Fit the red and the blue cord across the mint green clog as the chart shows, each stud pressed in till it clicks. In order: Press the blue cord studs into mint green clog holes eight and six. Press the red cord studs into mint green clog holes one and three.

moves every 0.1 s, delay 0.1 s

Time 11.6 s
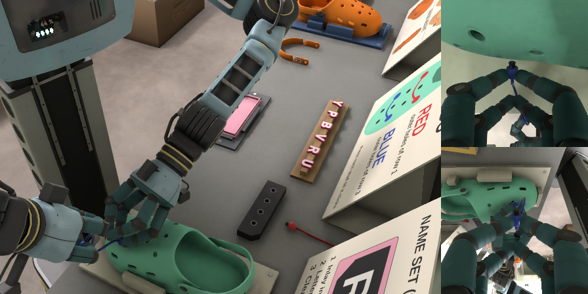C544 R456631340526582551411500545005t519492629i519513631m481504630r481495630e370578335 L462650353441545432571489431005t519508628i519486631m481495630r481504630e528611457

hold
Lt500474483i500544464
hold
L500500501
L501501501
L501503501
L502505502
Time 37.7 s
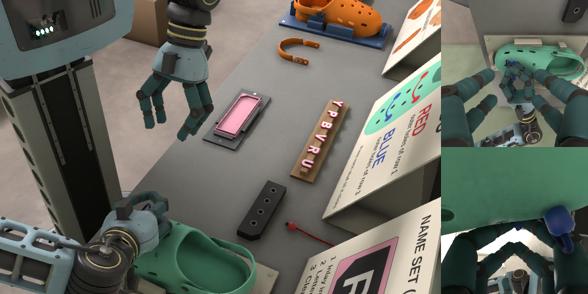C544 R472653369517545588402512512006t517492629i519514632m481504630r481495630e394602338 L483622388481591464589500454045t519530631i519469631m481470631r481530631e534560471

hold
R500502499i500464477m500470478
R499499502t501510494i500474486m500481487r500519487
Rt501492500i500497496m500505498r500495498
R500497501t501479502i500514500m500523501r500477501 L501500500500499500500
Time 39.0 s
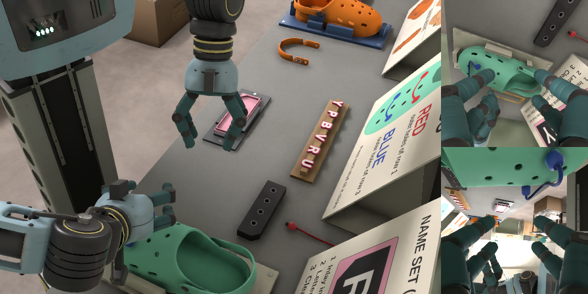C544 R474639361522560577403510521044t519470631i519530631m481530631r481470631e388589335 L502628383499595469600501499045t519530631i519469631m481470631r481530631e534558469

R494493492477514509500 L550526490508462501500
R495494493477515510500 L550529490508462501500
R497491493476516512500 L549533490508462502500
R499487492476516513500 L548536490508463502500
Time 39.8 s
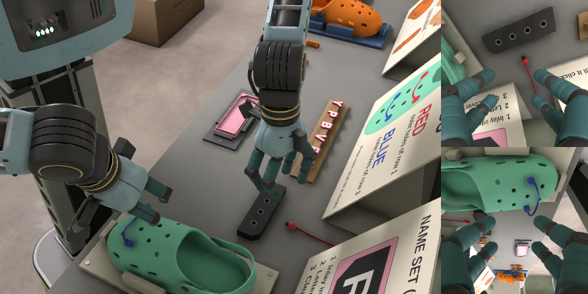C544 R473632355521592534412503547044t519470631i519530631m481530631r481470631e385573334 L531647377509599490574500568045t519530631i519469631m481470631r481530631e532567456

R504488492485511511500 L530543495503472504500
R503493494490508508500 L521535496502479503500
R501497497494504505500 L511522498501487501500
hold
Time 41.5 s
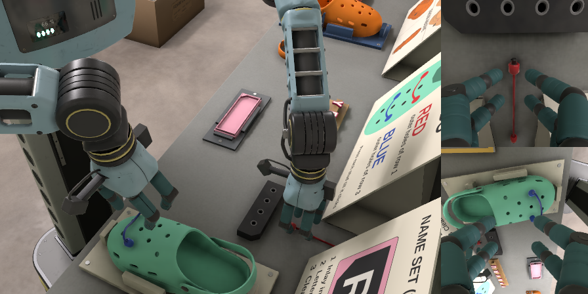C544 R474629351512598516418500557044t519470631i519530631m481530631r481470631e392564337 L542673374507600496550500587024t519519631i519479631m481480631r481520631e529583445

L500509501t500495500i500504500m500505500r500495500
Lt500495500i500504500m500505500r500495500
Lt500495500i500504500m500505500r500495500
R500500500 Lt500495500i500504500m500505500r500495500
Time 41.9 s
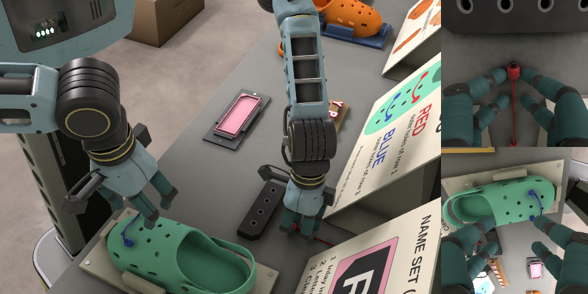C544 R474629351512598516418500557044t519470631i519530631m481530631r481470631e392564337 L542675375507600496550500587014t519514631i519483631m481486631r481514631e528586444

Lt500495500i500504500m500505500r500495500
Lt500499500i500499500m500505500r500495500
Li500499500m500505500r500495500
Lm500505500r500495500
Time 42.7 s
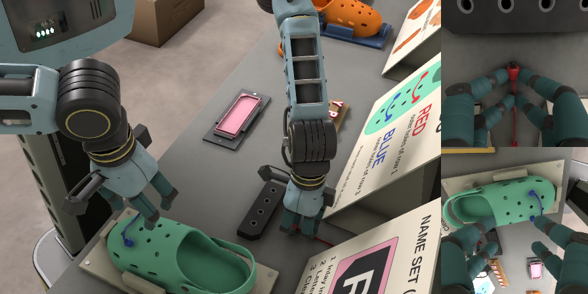C544 R474629351512598516418500557044t519470631i519530631m481530631r481470631e392564337 L542676374506600496550500587008t519510630i519486630m481495630r481506630e528586444

Lt500478488i500533480m500530478r500470478
hold
hold
L499491501
L499478501
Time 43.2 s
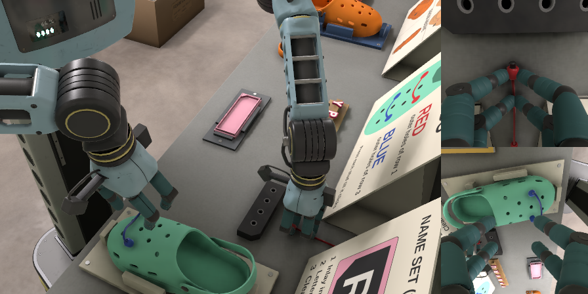C544 R474629351512598516418500557044t519470631i519530631m481530631r481470631e392564337 L542676374506600496550500587006t519509630i519486630m481495630r481505630e528586444

L499459501
L500445501
L499437501500502500500
L499436501500505500500
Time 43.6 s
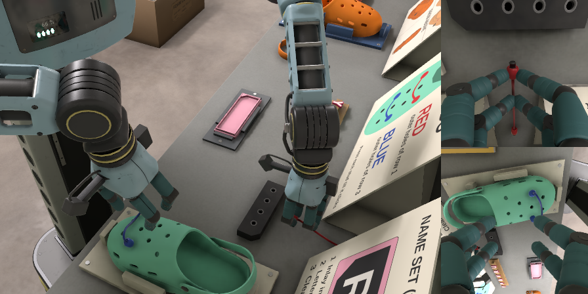C544 R474629351512598516418500557044t519470631i519530631m481530631r481470631e392564337 L542666374507600496550500587006t519509630i519487630m481495630r481505630e529580447

L498440500500509500500
L498444500500512501500
L496447499500515501500
L494449500500517501500
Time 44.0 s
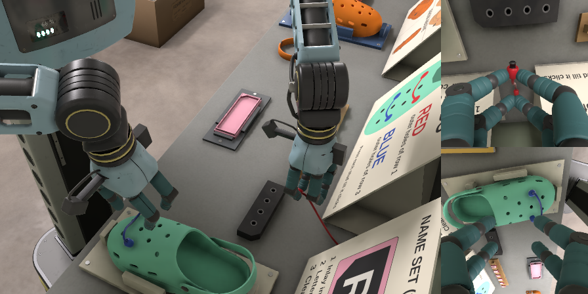C544 R474629351512598516418500557044t519470631i519530631m481530631r481470631e392564337 L542648374507600495556500583006t519509630i519487630m481495630r481505630e531571450

L488451501500520500500
L482453503501522500500e497479506
L474457505501524500500e497479507
L467462506501526500500
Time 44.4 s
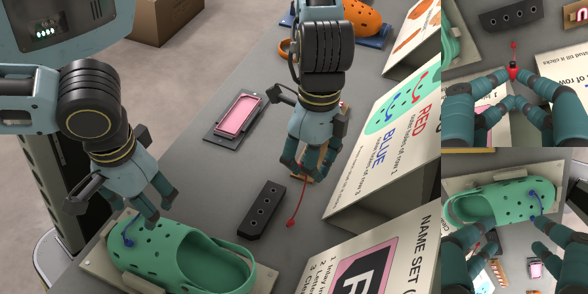C544 R474629351512598516418500557044t519470631i519530631m481530631r481470631e392564337 L539633374505600493571501570006t519509630i519487630m481495630r481505630e530565453

L461471508500528500500
L456479509500529500500
L453489510500529500500
L450496509500529501500
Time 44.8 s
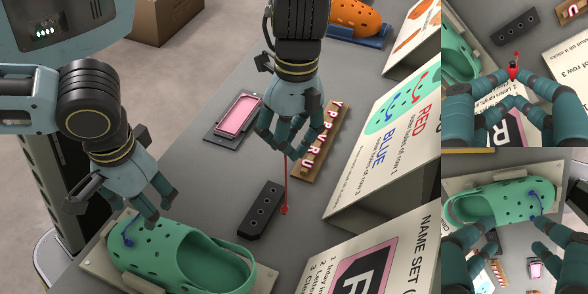C544 R474629351512598516418500557044t519470631i519530631m481530631r481470631e392564337 L528623376504600492588500547006t519509630i519487630m481495630r481505630e530559457

L450505509501528501500
L450511509501528501500
L453518510500529501500
L456525513500530501500
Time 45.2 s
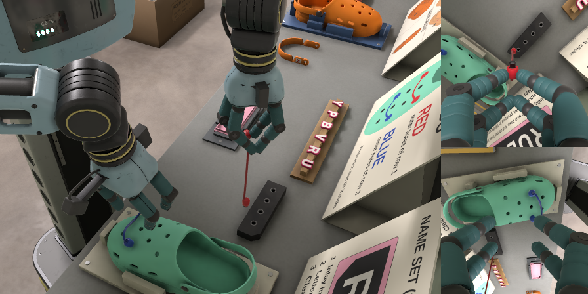C544 R474629351512598516418500557044t519470631i519530631m481530631r481470631e392564337 L513623379502600492598500518006t519509630i519487630m481495630r481505630e530558457

R501499504 L468533518500532501500
R505500508 L482540525500533500500
R512501519499500501500 L500541534500533500500e513518522
R520503530498500501500 L514539541500532500500e515517533
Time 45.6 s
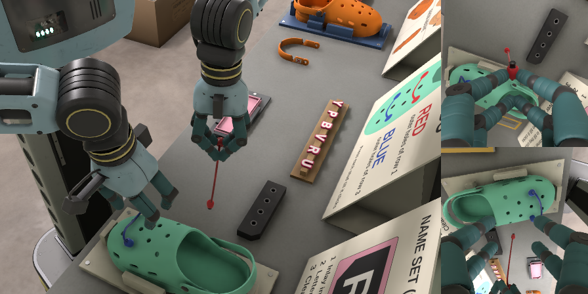C544 R474629352512598516418500557044t519470631i519530631m481530631r481470631e392564337 L502632383499600492599500485006t519509630i519487630m481495630r481505630e531562457

R528507542497500502500 L524532548500528501500
R534512550497500502500 L528526552500525501500
R537519555497500502500 L528523551500520501500
R538525556497500502500 L526525547500515500500
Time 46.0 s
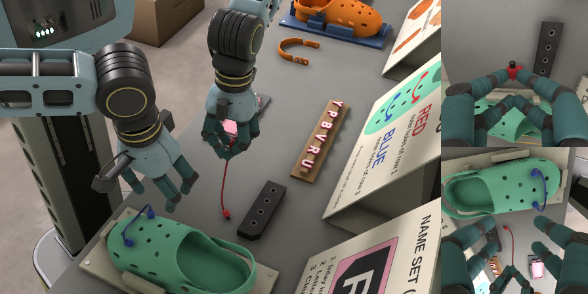C544 R482631362510599514418500557044t519470631i519530631m481530631r481470631e403563340 L508643396496600492589500455006t519509630i519487630m481495630r481505630e536567470

R537532555497500501500 L524530542501509500500
R535537553497500501500 L523535538
R533543550497500501500 L522540535
R531547546497500501500 L520545532
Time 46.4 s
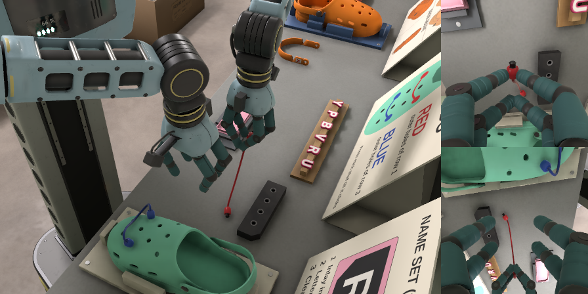C544 R494640378507599511418499557044t519470631i519530631m481530631r481470631e420566348 L516652410495600493582500443006t519509630i519487630m481495630r481505630e538573484

R526548540 L517547528
R521546533498500500500 L513547523500500499500
R514538523498500500500 L508542516
R509529515 L504534510
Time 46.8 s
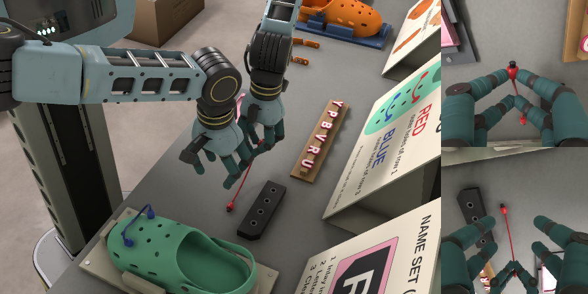C544 R503654392504600508418499557044t519470631i519530631m481530631r481470631e434574358 L523666419494600493582501443006t519509630i519487630m481495630r481505630e538579491

R504518508 L501522505
hold
hold
hold
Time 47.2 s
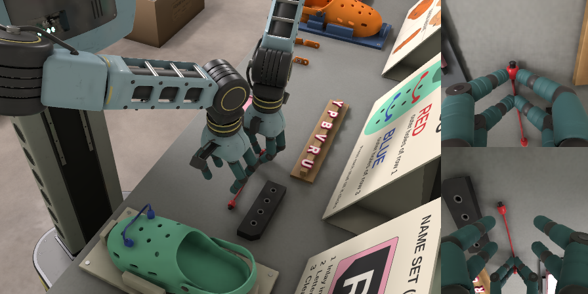C544 R506662395504600507418499557044t519470631i519530631m481530631r481470631e438579363 L524675421495600493582500443006t519509630i519487630m481495630r481505630e538582490

L499500500
hold
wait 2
R498499499 L498499499
R498499498
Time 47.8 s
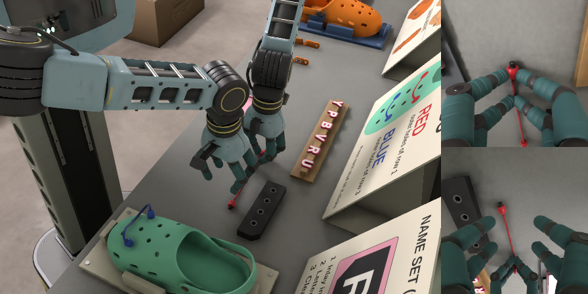C544 R506662395505600507418500557044t519470631i519530631m481530631r481470631e438579363 L524675421495600493582500443006t519509630i519487630m481495630r481505630e538582490

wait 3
L499499500
hold
hold
R503505499500494500500t500506500i500495500m500495500r500505500
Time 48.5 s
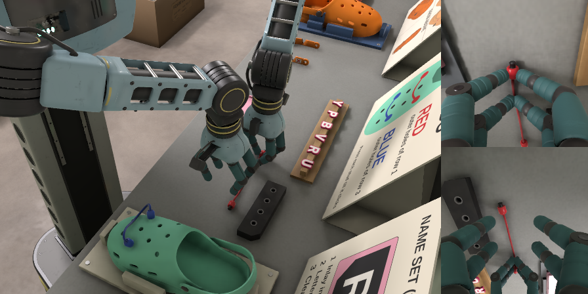C544 R506662395505600507418500557044t519470631i519530631m481530631r481470631e438579362 L524675421495600493582500443006t519509630i519487630m481495630r481505630e538582490

R508512499500487500500
R512520499499482500500t500506500i500495500m500495500r500506500
R512525500499482499500t500506500i500495500m500495500r500506500
R509527500499487499500t500506500i500495500m500495500r500506500
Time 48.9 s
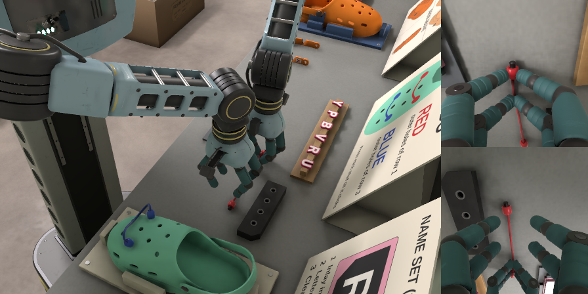C544 R509666394503600507411500546033t519477631i519526631m481525631r481475631e439582364 L524675421495600493582500443006t519509630i519487630m481495630r481505630e538582490

R505527500500492499500t500506500i500495500m500495500r500506500
R502522501t500506500i500495500m500495500r500506500
R500517501t500506500i500495500m500495500r500506500
Rt500506500i500495500m500495500r500506500
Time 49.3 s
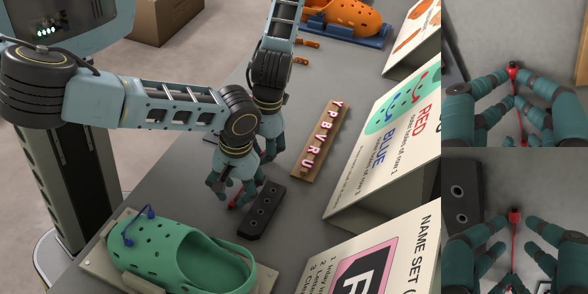C544 R511674394503600507408500538020t519484631i519520631m481520631r481482631e442589368 L524675421495600493582500443006t519509630i519487630m481495630r481505630e538582490

R499505501t500506500i500495500m500495500r500506500
Rt500506500i500495500m500495500r500506500
Rt500506500i500497500m500495500r500506500
R498501500t500501499i500500499m500495500r500506499
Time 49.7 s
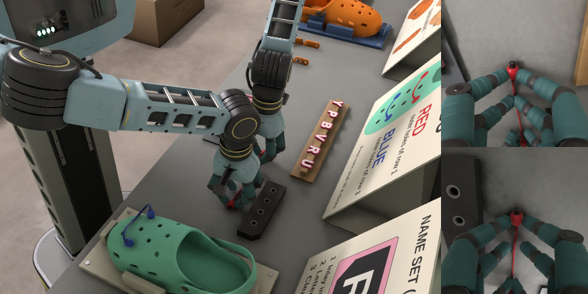C544 R511675395503600507407500538011t519490632i519516632m481514631r481489631e442590369 L524675421495600493582500443006t519509630i519487630m481495630r481505630e538582490

Rm500495500r500506500
Ri500499499m500495500
Rm500495500
Ri500500501m500495500
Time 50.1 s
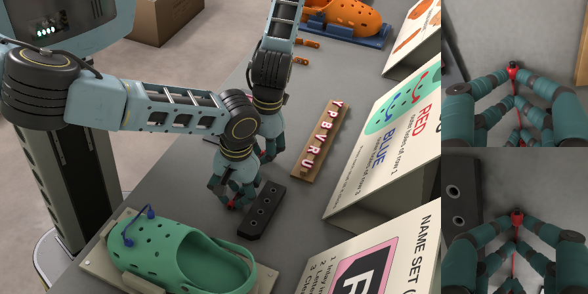C544 R511676395503600507407500538011t519490631i519517631m481509631r481494632e442590369 L524675421495600493582500443006t519509630i519487630m481495630r481505630e538582490

Rt500508496i500488495m500488494r500513493
Rt500517492i500475488m500476485r500526484
Rt500523487i500465479m500468476r500534474
Rt500521488i500467480r500533475
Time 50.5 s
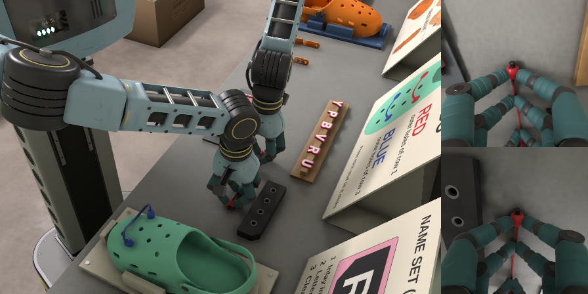C544 R511676395503600507407500538007t519492630i519515630m481506630r481496631e442590369 L524675421495600493582500443006t519509630i519487630m481495630r481505630e538582490

Ri500467480
hold
hold
R498490500502500498500 L498490500499500501500
R497479498504500496500 L497479499497499502500
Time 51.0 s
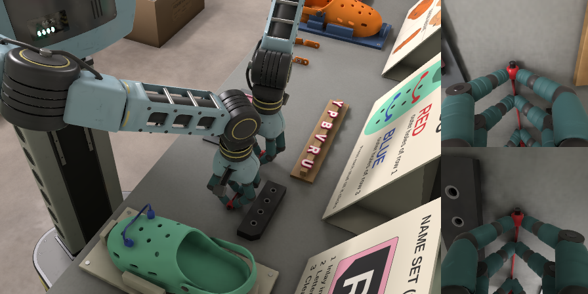C544 R511676395503600507407500538006t519493629i519515630m481505630r481496631e442590369 L524675421495600493582500443006t519509630i519487630m481495630r481505630e538582490

R493462495509500493500 L494463495494498504500
R489449491513499490500e472471457 L490450491492498505500
R483441486516499488500 L484442484490497506500
R478438481517499487500 L479439478489497507500
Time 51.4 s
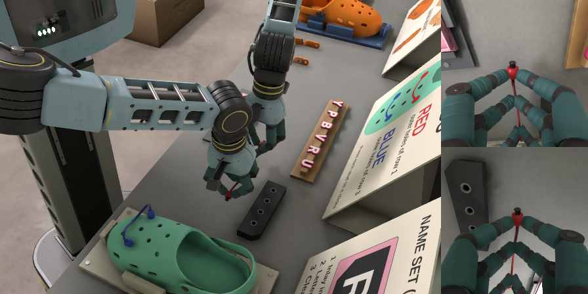C544 R509665393511598516408504538006t519493629i519515630m481505630r481496631e437585361 L522664419491599487583500444006t519509630i519487630m481495630r481505630e537580495

R473441477518499487500 L474440473489497507500
R471447474518499486500 L471442470489497507500
R470459473519499486500 L468444467489497507500
R469470473519499486500 L466446464488497508500
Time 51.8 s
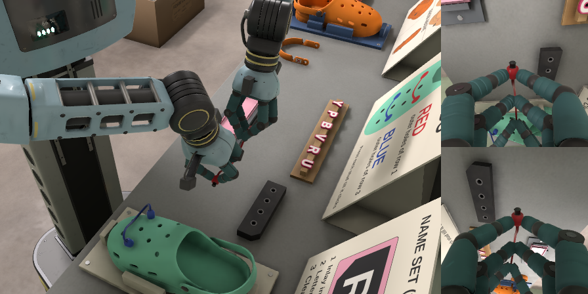C544 R502647387525591533408511539006t519493629i519515630m481505630r481496631e421578346 L515646411485596475585499447006t519509630i519487630m481495630r481505630e537577498

R469483474519499486500 L464450461487496508500
R469491474519500485500 L462455457487496508500e503484475
R470498474519500485500 L461463453487497507500
R472503474518500485500 L461470450488497507500
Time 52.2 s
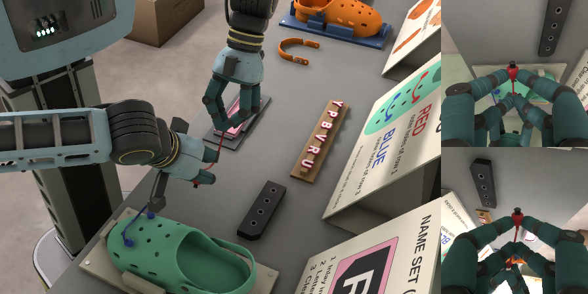C544 R493641379538578550410518541006t519493629i519515630m481505630r481496631e401583336 L504631399479590463587500451006t519509630i519487630m481495630r481505630e537573493

R478510473516500487500 L467484451489497506500
R484516474513500489500 L474497454490497506500
R490519478508500492500 L483508464
R495519483 L491512475
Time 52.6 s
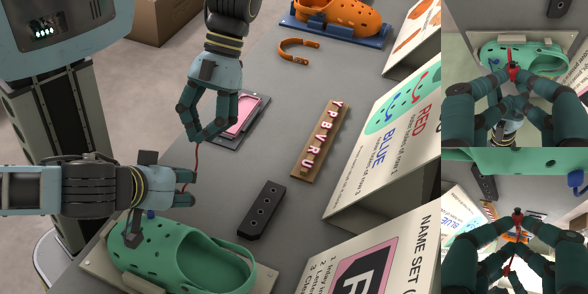C544 R487644371548563561413523544006t519493629i519515630m481505630r481496631e387593335 L494626384475584453589500454006t519509630i519487630m481495630r481505630e538570481

R498513490502500498500 L496511486
R499508496
hold
hold
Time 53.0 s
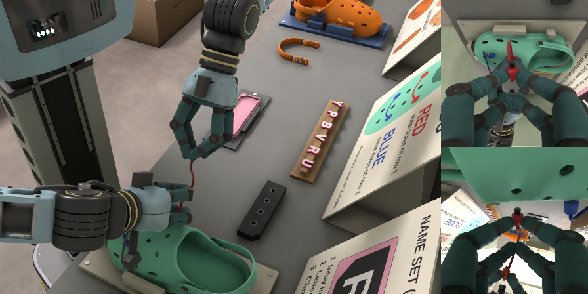C544 R486648368549560563414524545006t519493629i519515630m481505630r481496631e384597336 L493629378474583450589500454006t519509630i519487630m481495630r481505630e538571475

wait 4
R500499502 L500500502
hold
hold
hold
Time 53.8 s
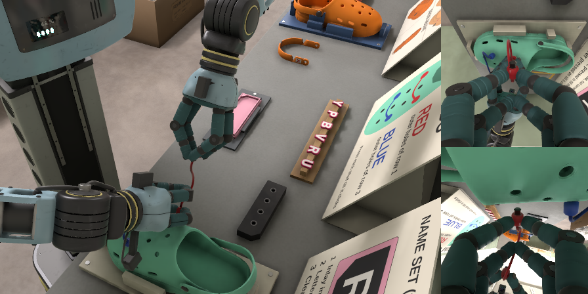C544 R486648368549560563414524545006t519493629i519515630m481505630r481496631e385597336 L493629379474583450589500454006t519509630i519487630m481495630r481505630e538571475

L499499501
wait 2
R499501499
R499502498
R499503497
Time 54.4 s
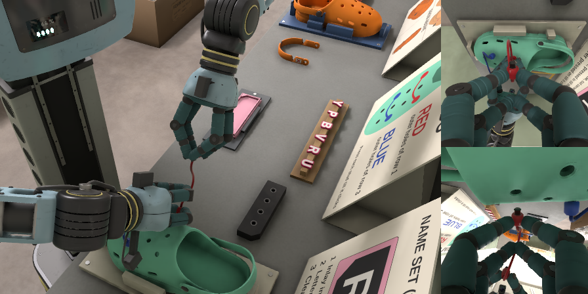C544 R486648368549560563414524545006t519493629i519515630m481505630r481496631e385597336 L493629379474583450589500454006t519509630i519487630m481495630r481505630e538571475

R499504497
R499504496
R499504496
R498504495
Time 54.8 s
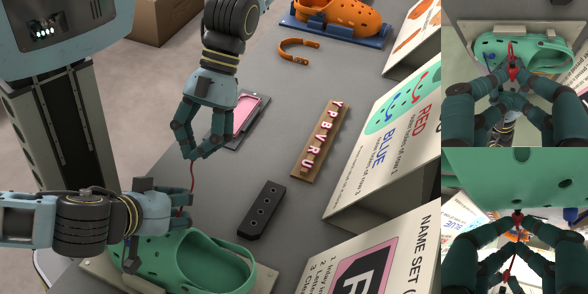C544 R486649367549560563414524545006t519493629i519515630m481505630r481496631e385598336 L493629379474583450589500454006t519509630i519487630m481495630r481505630e538571475

R498505494
R498506493
R499507492
R499507491
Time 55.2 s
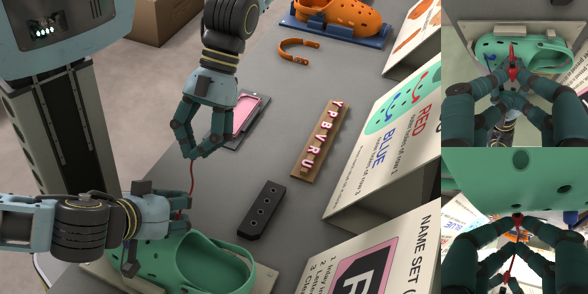C544 R486650366549560563414524545006t518493629i519515630m481505630r481496631e385598336 L493629379474583450589500454006t519509630i519487630m481495630r481505630e538571475

R499507491
R499506491
R499505493
hold
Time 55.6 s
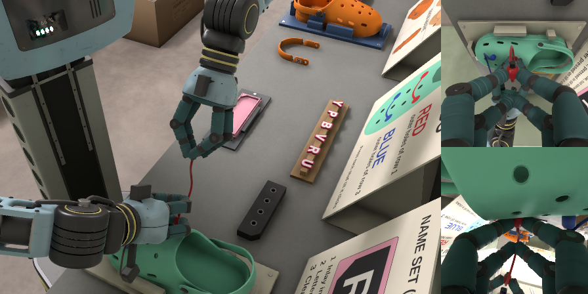C544 R485651365549560564414524545006t518493629i519515630m481505630r481496631e385599336 L493629379474583450589500454006t519509630i519487630m481495630r481505630e538571475

hold
hold
R500502498t501515492i500474486m500476484r500526483
R500500501t500505498i500490497m500491496r500509496
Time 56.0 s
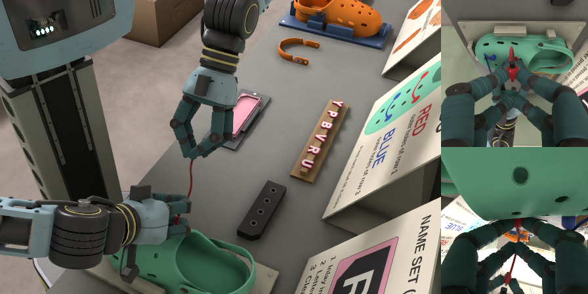C544 R485651365549560564414523545006t518493629i519515630m481505630r481496631e385599336 L493629379474583450589500454006t519509630i519487630m481495630r481505630e538571475

R500499502t500499500i500501500m500501500r500499500
R498498501t500497500i500503500m500503500r500497500 L499500498500501500500
R493491498t500495500i500504500m500505500r500495500 L497499492499503502500
R488481493t501481501i500516500m500518500r500479500 L493498484499507504500
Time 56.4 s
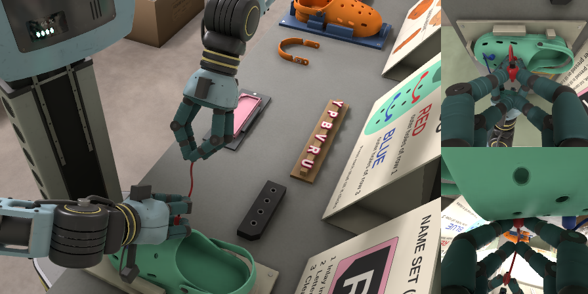C544 R485651364549560563414523545012t518491629i519519631m481508631r481493631e384599336 L493629378474583450589500454006t519509630i519487630m481495630r481505630e538571475

R482471480498500502500t501470502i500529500m500530501r500468500 L489499472499510507500
R479465466496500505500t501472501m500530500r500469500 L486501463498513509500
R478465453493501509500t500483500i500513499 L485505460498514510500
R478467446490501513500i500502499e498470496 L485508460498514510500
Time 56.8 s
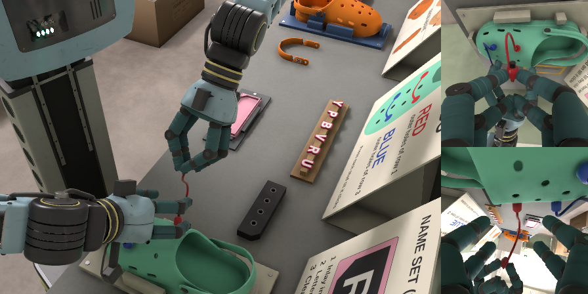C544 R480643358548563561413523545066t519461631i519543631m481536632r481464632e380595335 L489629370463580453583506445006t519509630i519487630m481495630r481505630e537574468

R478468444488501516500 L484511458498514511500
R479467446486501518500t500499500i500499500 L482515455498515511500
R481467452486502518500 L479520450497517513500
R482467458486502518500 L475525447497518514500
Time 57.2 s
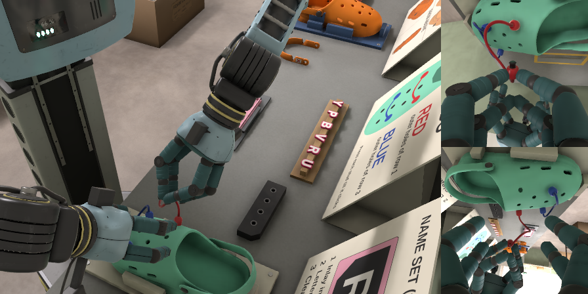C544 R473633341538576552411514544070t519457631i519543631m481542631r481458631e379586334 L484633357447575460572515432006t519509630i519487630m481495630r481505630e533582455

R484467463487502518500 L473530450497517513500
R485467467487502517500 L472533458496514511500
R489472477490501513500 L476532478491503503500
R493479488493501509500 L483528497486493496500
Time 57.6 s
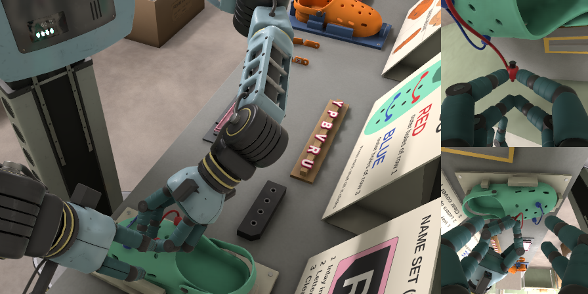C544 R468624329524588541411504544070t519457631i519543631m481543631r481458631e383578334 L476641341431566470556522420006t519509630i519487630m481495630r481505630e520594436

R498487498 L491521508486486492500
R500492502497500503500 L497513510488486492500
L499506507492490495500
hold
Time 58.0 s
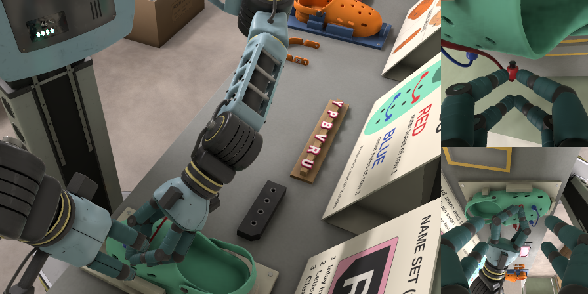C544 R467620327519591537411500545070t519457631i519543631m481543631r481458631e385574334 L473648342440565453566507425006t519509630i519487630m481495630r481505630e523598440

R500500500500500500500
R500500501 L500500501
hold
hold
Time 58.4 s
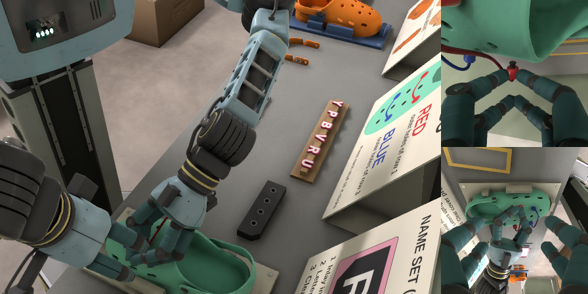C544 R467620326519591537411500545070t519457631i519543631m481543631r481458631e385574334 L473648342442565450568504427006t519509630i519487630m481495630r481505630e524597442

hold
hold
R500499502 L500499502
R500499503
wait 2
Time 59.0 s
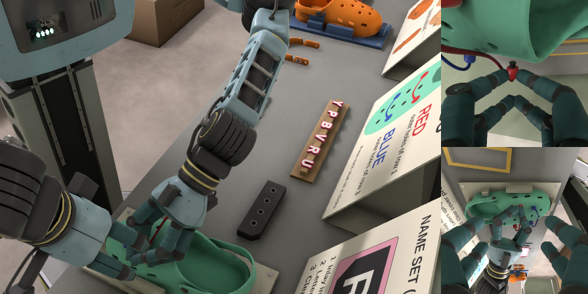C544 R467620327519591537411500545070t519457631i519543631m481543631r481458631e385574334 L473648342442565450568504427006t519509630i519487630m481495630r481505630e524597442

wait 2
L501499504500499500500
L503500506e503495503
L504501507e503496503
L504502506500499500500e502499502
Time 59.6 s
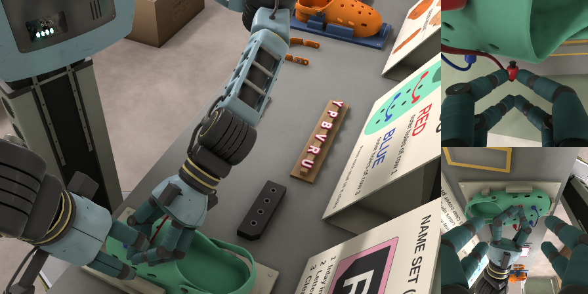C544 R467620327519591537411500545070t519457631i519543631m481543631r481458631e385574334 L474648342443565450569504427006t519509630i519487630m481495630r481505630e525596443

L504503505
L503503505
L503503505
L503503505
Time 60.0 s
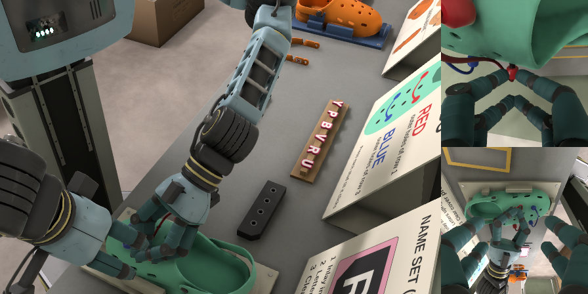C544 R467620327519591537411500545070t519457631i519543631m481543631r481458631e385574334 L475649344443565449569504428006t519508629i519487630m481495630r481505630e526596444

L503503504
hold
hold
hold
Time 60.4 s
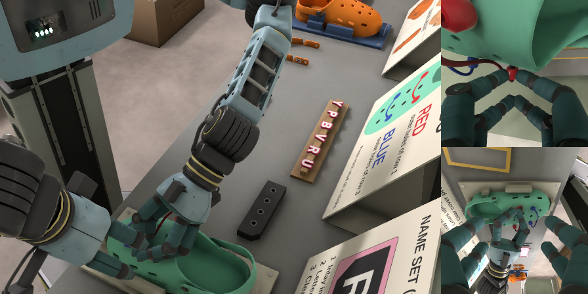C544 R467620327519591537411500545070t519457631i519543631m481543631r481458631e385574334 L475649344443564449569504428006t518508629i519486630m481495630r481505630e526596445

hold
L503504504
L504505505
L505506506
L505506506
